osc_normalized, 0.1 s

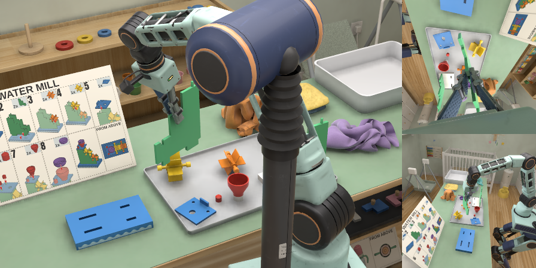R 528 160 246, 18 -30 -94, 86 52 0, 7. Base. Camera -823 464 1070, 81 -22 -54, -29 -96 -3

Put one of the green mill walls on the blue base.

[-0.018, 0.036, 0.007, 0.000, -0.001, 0.111, 0.99, 0.000, 0.000, 0.000]
